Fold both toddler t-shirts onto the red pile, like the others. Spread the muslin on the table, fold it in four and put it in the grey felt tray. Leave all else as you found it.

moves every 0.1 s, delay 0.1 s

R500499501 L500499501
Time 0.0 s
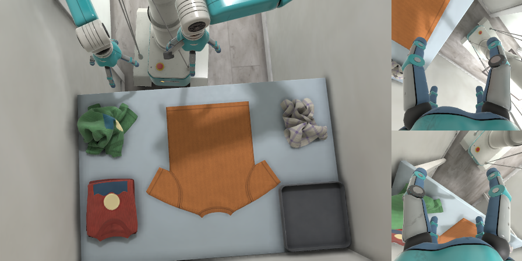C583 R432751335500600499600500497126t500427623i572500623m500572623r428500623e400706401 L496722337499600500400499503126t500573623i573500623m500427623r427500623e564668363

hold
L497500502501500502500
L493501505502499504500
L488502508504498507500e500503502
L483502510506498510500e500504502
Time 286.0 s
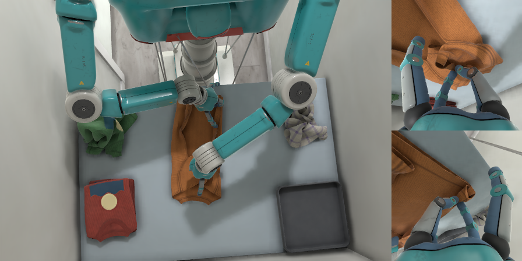C583 R517776307548588498588452496000t500496622i575500622m500508623r425500622e422714296 L501772249490598484599509495000t500505624i575500622m500493623r425500622e562701302

L497503501
R500500501500500499500
hold
hold
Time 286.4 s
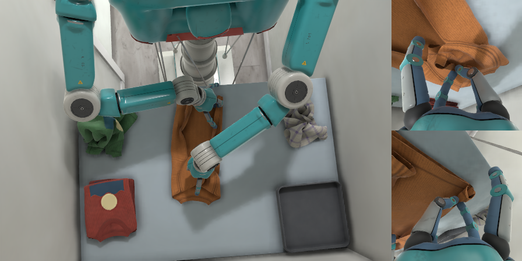C583 R517777307550587498587450496000t500496622i575500622m500508623r425500622e420715297 L500774249489598482599510494000t500505624i575500622m500493623r425500622e559702303

hold
hold
R500497501500500505500i501500500m500458453 L498499500501500501500
R499496501500500510500t500520482i506500497m500467469r495500497 L497500500503500502500
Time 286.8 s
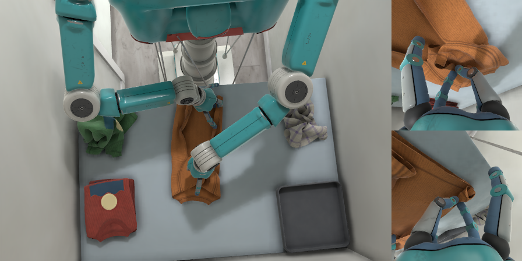C583 R516777307547588498588453496000t500496622i575500622m500508623r425500622e421714296 L500774249489598483599510494000t500505624i575500622m500493623r425500622e559702303

R500496501500500512500t500498496i514500492m500492491r486500492 L497500500503500502500
R500497501501501512500t500481500i516500490m500515499r485500491e522490490 L497500500502500502500
R500497501501501512500t500478501i515500490m500520500 L496500501502500502500
R500498500501500512500t500478502i511500492m500523502r489500492 L497500501502500501500
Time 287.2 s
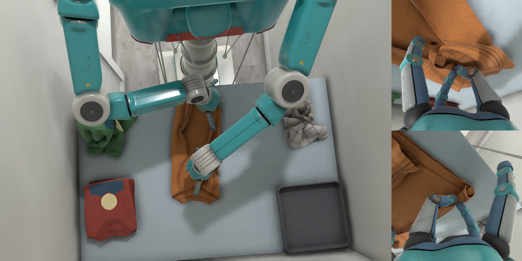C583 R516776307531595498595469495020t500482622i590500613m500515621r411500614e430710292 L498774249486598487599514494000t500505624i575500622m500493623r425500622e556702304

R501498501501500512500t500491501i506500495m500512502
R501499501500500512500t500499501m500503501 L498499501
R502500501500500512500 L498499501
R502500501501500512500 L497499501
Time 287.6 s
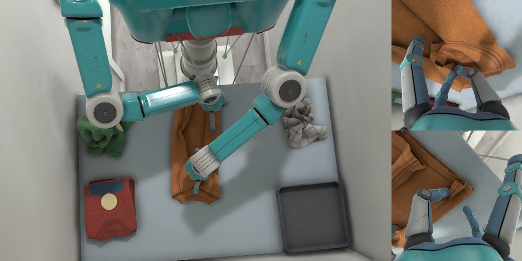C583 R516776307513599499599487495040t500473623i596500609m500527623r404500609e440708291 L498775249486598488599514494000t500505624i575500622m500493623r425500622e555702304

R502500501501500512500
R502500501500500511500 L498499501
R501500501500500507500
hold
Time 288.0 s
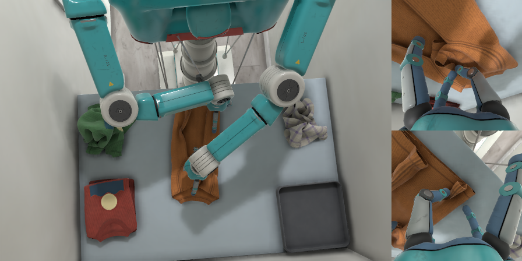C583 R516777307498600500600502495038t500474623i596500608m500526623r404500609e448706291 L497775249485598488599514494000t500505624i575500622m500493623r425500622e554701304

hold
hold
hold
Le500495497
hold
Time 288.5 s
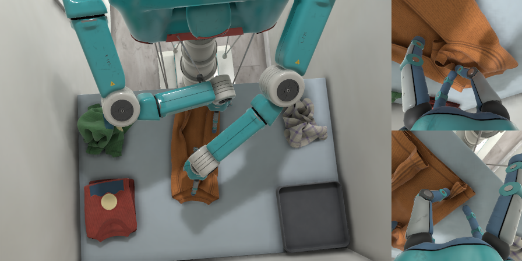C583 R516777307498600500600502495038t500474623i596500608m500526623r404500609e449706291 L497775249486598488599514494000t500505624i575500622m500493623r425500622e554701304

Le500492496
R496499501500500502500 L500499501t500471474i504500498m500537462r497500499
R491499501500500504500 Lt500490489i511500494m500518485r488500494
R488498501500500505500 L499499501t500510498i516500491m500494498r485500491
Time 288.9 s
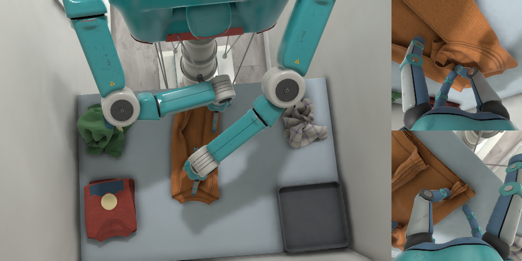C583 R515777307496600500600504495038t500474623i596500608m500526623r404500609e448706291 L497775249486598488599514495000t500505624i576500621m500493623r423500621e554698303

R487498502500500506500 L498499501t500515500i514500491m500487501r483500488
R487498502500500506500 L496498501500500501500t500516501i510500493m500483503r488500491
R487497501501500506500 L495498501500500502500t500510501i508500494m500488503
R486497501501500506500 L494498501500500502500t500503500m500495501
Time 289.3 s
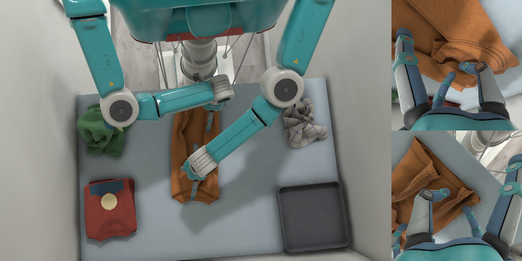C583 R509777308488599500599512495038t500474623i596500608m500526623r404500609e447705291 L495775249485598488599515495024t500520623i592500612m500482623r405500610e553699303

R487497501500500506500 L492499502500500502500t500499500
R488495501 L489497501499500502500m500501500
R489493501 L488495501500500502500
R491490502500500498500 L489493501500500502500
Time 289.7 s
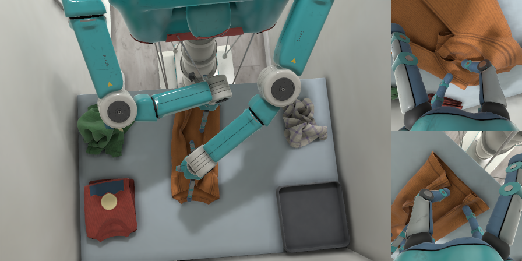C583 R504775308481598501598519495038t500474623i596500608m500526623r404500609e445704289 L492774249482598488598518494027t500520623i596500608m500480623r404500608e549698304

R492487501500500495500 L490491501500500502500
R495487501500500494500 L494489500
R497488501500500494500 L498488500501500499500
R498489501499500494500 L501487500501500498500
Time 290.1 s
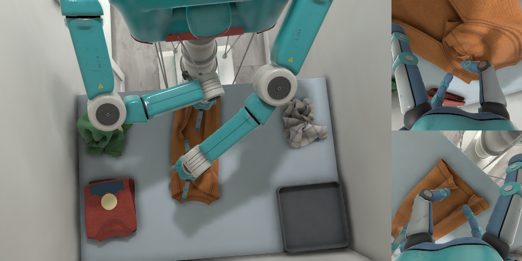C583 R501771308488599501599512495038t500474623i596500608m500526623r404500609e438702287 L488771249480597488598520495027t500520623i596500608m500480623r404500608e548696303

R499490500499500494500 L502486501500500498500
R499490501500500494500 L504485501500500497500
R499491501500500494500 L506484501
R499493501500500496500 L505488501501500498500
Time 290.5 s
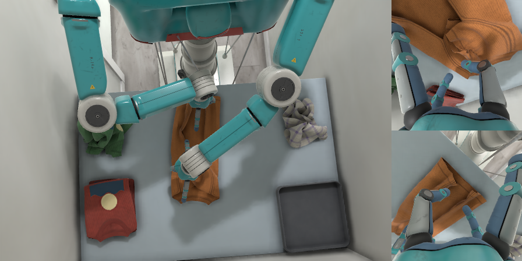C583 R501767308497600500600503495038t500474623i596500608m500526623r404500609e433701287 L489765249484598489599516495026t500520623i596500608m500480623r404500608e551694301

hold
L500498501500500500500
hold
L501499501
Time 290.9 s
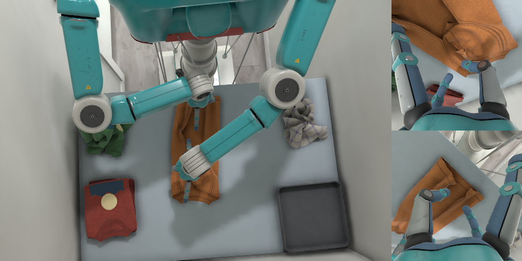C583 R500766308500600500600500495038t500474623i596500608m500526623r404500609e432701286 L490763249484598490599515495026t500520623i596500608m500480623r404500608e552693301

hold
Rt500502500m500499500 Lt500499500
R499499500500498499500t500506500m500495500 L502498501500499500500
R498498500500496499500 L506498501500497500500
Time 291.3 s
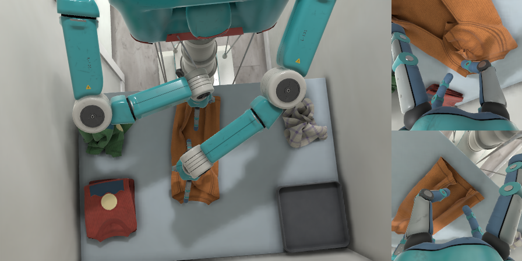C583 R500766308499600500600501495038t500474623i596500608m500526623r404500609e432701286 L491763249484598489599515495026t500520623i596500608m500480623r404500608e552693301

R496497500499492500500t500505500m500495500 L512497501501494500500e514498495
R495497500499489500500t500505498m500494498 L516497502502491500500
R493497500500486499500t500501500m500499500 L519496501502489500500
R492496500500484499500m500499500 L521496502502488500500
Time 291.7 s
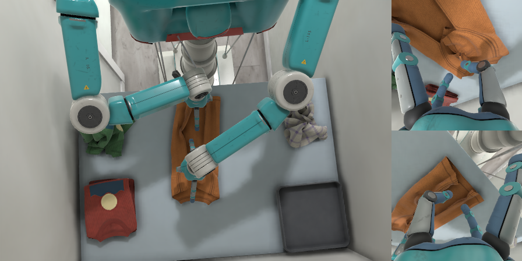C583 R499765308500600499600500508024t500482623i596500608m500519622r404500609e430699285 L496763249486598490599515505026t500519623i596500608m500480623r404500608e560693299

R492496499499484499500 L522496502502487501500
R493496500500483499500 L521496502503487501500
R493497500500483499500 L519496502503488500500
R493497499499484499500e494488495 L518497502502488500500
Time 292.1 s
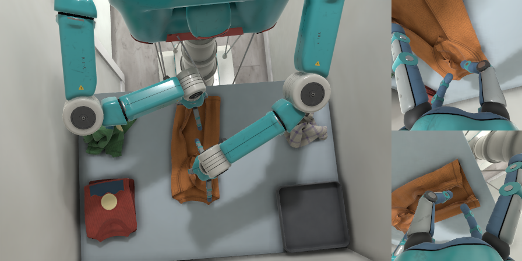C583 R495764307502600500594498533025t500481623i596500608m500519623r404500609e427695284 L506761250487599491596515525026t500519623i596500608m500480623r404500608e570694298

R493498500499484499500 L517497502502487500500
R494498500500484499500 L515497502502487500500
R494498501500483499500 L513498502503486500500
R494499501499484499500 L513499504503485500500
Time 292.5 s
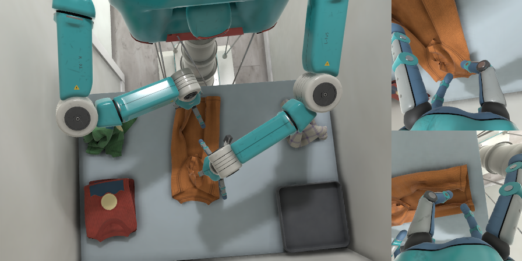C583 R493764307504600500583497555025t500481623i596500608m500519623r404500609e425690282 L513761250488599492589514543026t500519623i596500608m500480623r404500608e576695298

R495499501499484499500 L512499506503484501500
R495499501499484499500 L512499508502484501500
R494499501499484499500 L511498511502484500500
R494500501499484499500 L510499513503484500500
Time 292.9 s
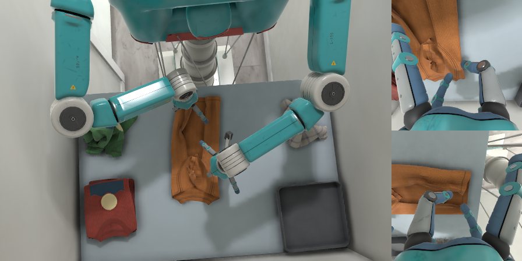C583 R490764307505600499567497574025t500481623i596500608m500519623r404500609e423687281 L518761253489599493576513564026t500519623i596500608m500480623r404500608e582696300

R495500502499484499500 L510499514503484501500e516502504
R496499502499484499500 L510499515503483501500
R495500502499484499500 L508499517503484501500
R496500502499484499500 L506498518503484501500
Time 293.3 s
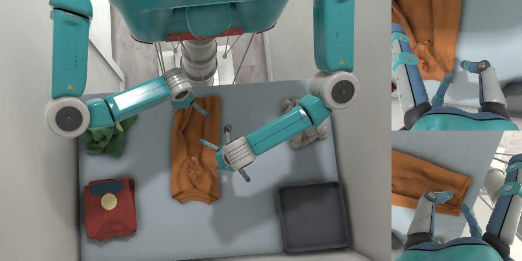C583 R488764307507600499547497588025t500481623i596500608m500519623r404500609e422685281 L522761259490599495558510581026t500519623i596500608m500480623r404500608e588698302

R496500502498484499500 L504498518503484500500
R497500502498484499500 L503499518502484500500
R498500502499485499500 L501499519502483501500
R499500502499485499500 L500499520503483501500
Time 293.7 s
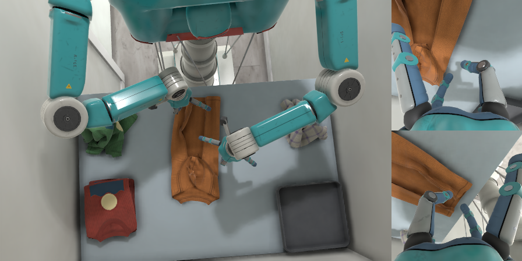C583 R487765308509600499525499597025t500481623i596500608m500519623r404500609e422682280 L524761266490599496537507593026t500519623i596500608m500480623r404500608e592701305

R500500502499486499500 L498500522503484501500
R499501502499487500500 L497501524502484501500
R500502501499487500500 L497502526502484501500
R500502501499487500500 L497503529503483500500
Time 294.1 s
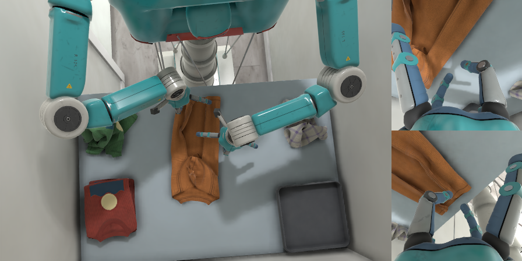C583 R486765308510600500507500600025t500481623i596500608m500519623r404500609e423681279 L523761275489599498516504599026t500519623i596500608m500480623r404500608e594705307

R500503502499487499500 L496505531503483500500
R499504502498487499500 L494506533502484501500
R499504501498487499500 L494507534502484501500e503516514
R500504501499487500500 L495507534502484501500e502516514
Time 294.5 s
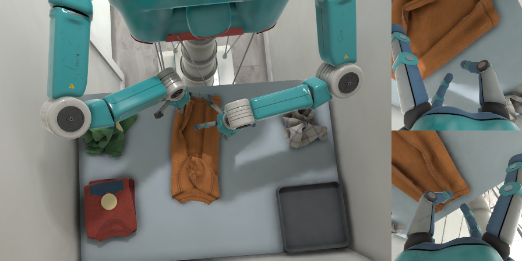C583 R486767309511599500484502599025t500481623i596500608m500519623r404500609e425679279 L521764289488599499488500599026t500519623i596500608m500480623r404500608e596713314

R500506501499489500500 L494509537502487501500e500518516
R500508502499493500500 L492512540502491501500e498519518
R500510502 L493516536501496500500
R499513502500499500500 L494519527
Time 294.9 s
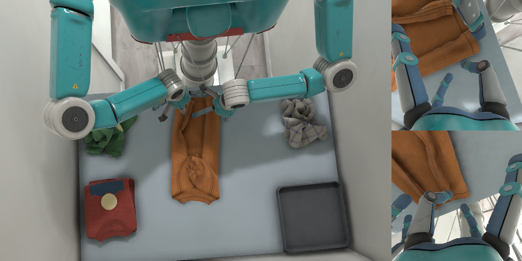C583 R486771309511599500471503596025t500481623i596500608m500519623r404500609e426681279 L519770305487599500471497596026t500519623i596500608m500480623r404500608e596721322

R500516501 L497519515500500500500
R500516501 L499517505
R500511500 L500511501
hold
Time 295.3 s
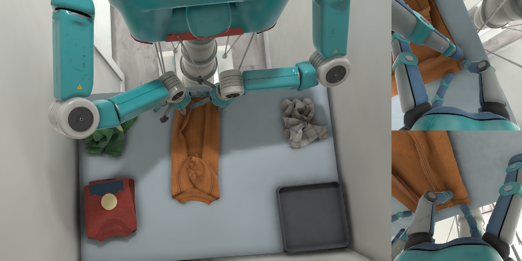C583 R486778309511599500470503595025t500481623i596500608m500519623r404500609e427685280 L517778310488599500470497595026t500519623i596500608m500480623r404500608e595724325

hold
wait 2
R500499501 L500499500
R500500501 L500500500
R500501501 L499501501
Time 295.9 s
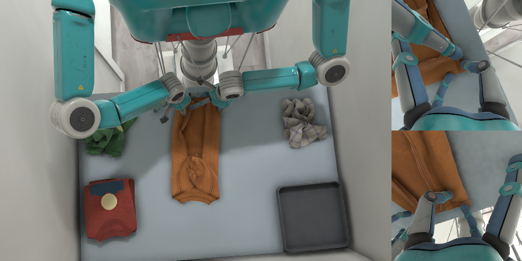C583 R486779309511599500471503596025t500481623i596500608m500519623r404500609e427686280 L518778310488599500471497596026t500519623i596500608m500480623r404500608e595724325

R500501501 L499502501
R500501501 L500502501
R500501500 L500501500
R500501500 L500501500
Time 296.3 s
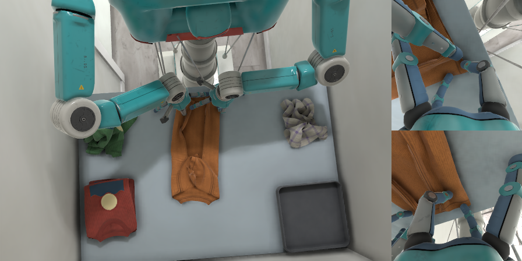C583 R486779309511599500471503596025t500481623i596500608m500519623r404500609e427686280 L517780310488599500471497596025t500519623i596500608m500480623r404500608e595724326

R500501501 L499501501
R501501501 L500502501
R501501501 L500501501
R500501500m500500501
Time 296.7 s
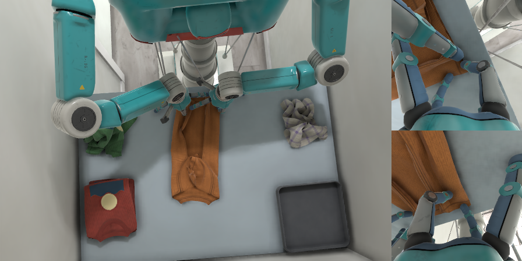C583 R487780309511599500471503596024t500481623i596500608m500519622r404500609e427687281 L517780310488599499471497596024t500519623i596500608m500481623r404500608e595725326

hold
Rm500501501
Lt500501501
hold
Rt500502500m500500501 Lt500499501m500500501
Rt500505500m500496501 L500501500t500495500m500504501
R500501499t500505500 L500501499t500494500
R500501497t500505500m500496500 L500501498t500494499m500504500
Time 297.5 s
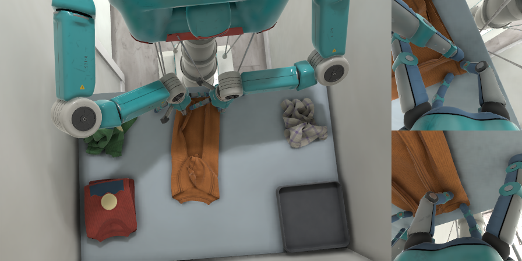C583 R487780309511599500471503596019t500484623i596500608m500516623r404500609e427687281 L517780310487599499471497596020t500516623i596500608m500483623r404500608e595725326

R500501497t500505500m500495500 L500502498t500495500m500505500
R500501497t500505500 L500502498t500495500m500504500
R499501497t500505500m500496501 L500501498t500496500m500503501
R499501497t500505500m500496501 L500501498t500495500m500503501
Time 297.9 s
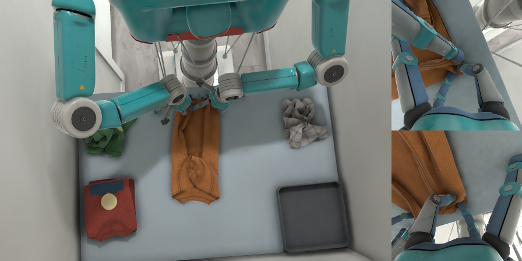C583 R487780308511599500471503596009t500489623i596500608m500511623r404500609e427686280 L517780309487599499471497596008t500510623i596500608m500489622r404500608e594724325

Rt500506499m500496500 L500501498t500495500m500504501
R499502497t500506500m500495500 L500502497t500495500m500504501
R499502497t500506499m500499499 L500502497t500494499m500505500
R499501497t500510494i499500501m500486492r501500501 L500502498t500499499m500506501
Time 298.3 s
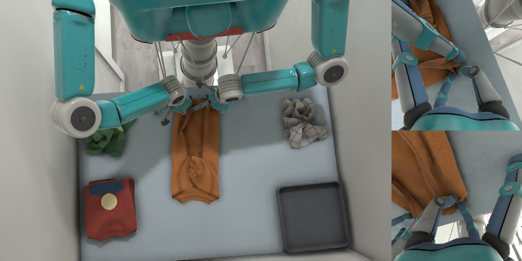C583 R487780307511599500470503595003t500494624i596500608m500510624r404500609e427686280 L517780308487599499471497596001t500507624i596500608m500493624r404500608e594724325

Rt500523483i497500503m500468475r503500503 Lt500488493i499500501m500515491r501500501
Rt500531471i495500504m500457456r505500504 L501502500t500474482i497500503m500531474r503500503
Rt500532470i495500504m500457453r506500505 Lt500463468i494500505m500540452r506500505
Ri495500504r506500504 Lt500463467i493500505m500542450r507500505
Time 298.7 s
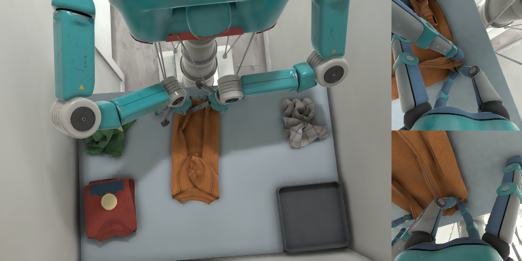C583 R487780307511599500471503596000t500496623i592500612m500509623r408500612e427686280 L517780308487599499471497596000t500507624i594500611m500494624r406500611e594724325

Ri495500504r505500504 Lt500464467i494500505m500542450r506500505
Ri494500504r506500504 Li495500504r505500504
R499501500i494500504r506500504 Li494500504r506500504
Ri494500504 L501501500i495500503r505500503
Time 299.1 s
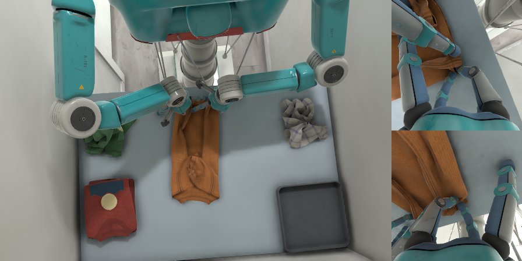C583 R487780307511599500471503596000t500496623i586500616m500509623r414500617e427686280 L517780308487599499471497596000t500507624i587500616m500494624r413500616e594724325

R499498499i494500503r505500503 L501498499
R499494498i494500503r505500503 L501495499i496500502r504500502
R499487497i494500503 L500488497i495500503r505500503
R500481496i495500503 L500481496i495500503r505500503
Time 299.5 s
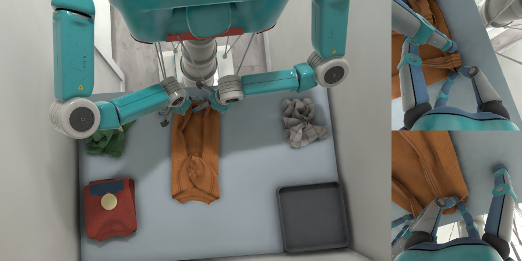C583 R487779306511599500471503596000t500496623i580500619m500509623r419500620e427685280 L517779307488599500471497596000t500507624i583500618m500494624r417500618e594724324

R499477494 L500478493i496500502r504500502
R499475491 L500476491500500499500
R500475489 L500476489
R500477489 L500477489i498500501r502500501
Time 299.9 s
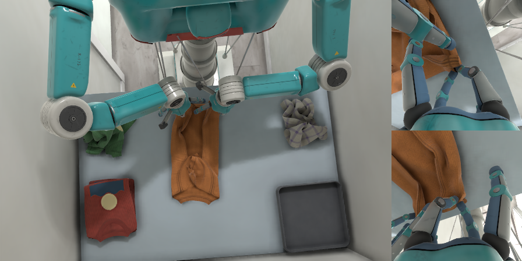C583 R486768302511599500471503596000t500496623i576500622m500509623r421500621e425675278 L517768303488599500471497596000t500507624i578500621m500494624r422500621e594720320

R499478487 L500477487r502500501
R499478485 L499478484i498500501
R500478482 L499479482
R500480481 L499480480r501500500
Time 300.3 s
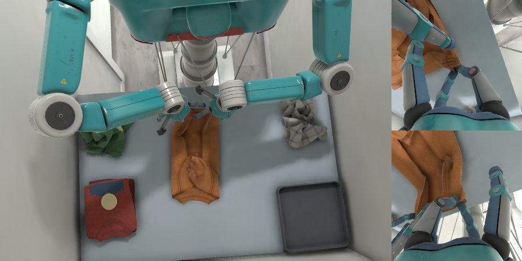C583 R486759295511599500470503595000t500496623i576500622m500509623r421500621e423665277 L517759296488599500471497596000t500507624i576500622m500494624r424500622e592715315

R500482480 L499482479
R499484479 L499484479
R499485478499500500500 L499485478499500500500
R499486478498500500500 L499486478498500500500
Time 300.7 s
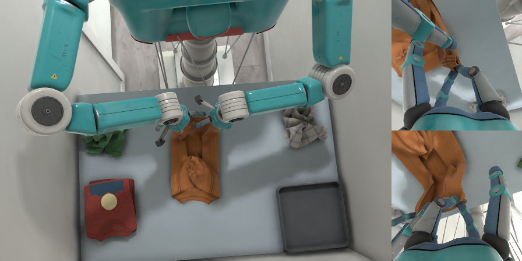C583 R486752286511599500470503595000t500496623i576500622m500509623r421500621e420659278 L517752287488599499471497596000t500507624i576500622m500494624r425500622e590710310

R499487478498500500500 L499487477497500500500e496486489
R499488477497500500500 L499488476497500499500
R499489476497500500500 L499489475497500499500
R499490475497500500500 L499491475497500500500
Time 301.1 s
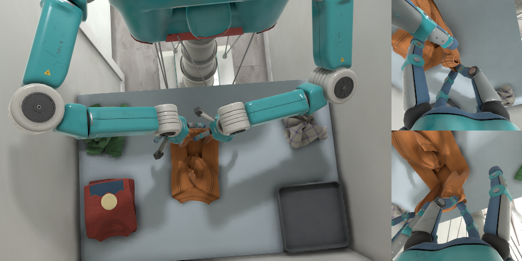C583 R486747276511599496470507595000t500496623i576500622m500509623r421500621e419655278 L516747276489599496471501596000t500507624i576500622m500494624r425500622e588705306

R498493476497500500500 L499493475497500500500
R498497477497500500500 L499496476497500500500
R499501477496500500500 L499500476496500500500
R499505477496500500500 L500505476495500500500
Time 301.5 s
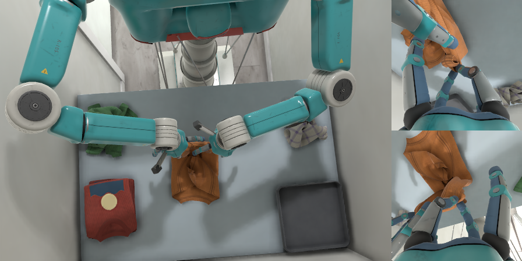C583 R485746266511599492470510595000t500496623i576500622m500508623r421500621e418654278 L516746266489599492471505596000t500507624i576500622m500494624r425500622e586702303

R499508477496500500500 L500509476495500500500
R499511477495500499500e506509498 L500511477495500499500
R499514478495500499500e507510498 L499513478495500499500
R499514480495500500500 L499514479495500500500
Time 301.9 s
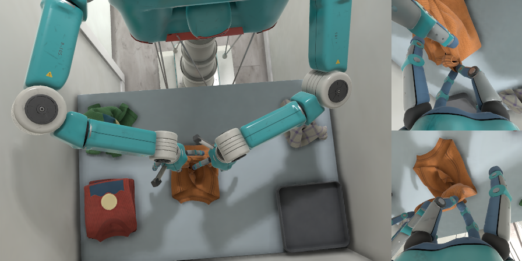C583 R485751254512598485471518594000t500495623i576500622m500508623r421500621e420658278 L515751254490598484471512595000t500506624i576500622m500494624r425500622e581700302

R499515482495500500500 L500516480495500500500
R499514482495500500500 L499514481495500500500
R499516483496500500500 L499516483496500500500
R499517484496500500500 L500517484496500500500
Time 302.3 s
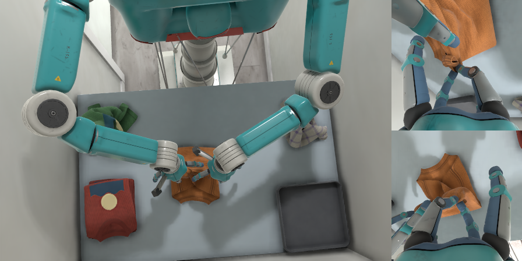C583 R485758246512597479470523593000t500495623i576500622m500508623r421500621e423664277 L515759245490597478471518594000t500506624i576500622m500494624r425500622e577702302

R499519485496500499500 L500519485496500499500
R499521486496500499500 L500520486496500499500
R499520488496500500500 L499519487496500500500
R499518489497500500500 L500518489497500500500
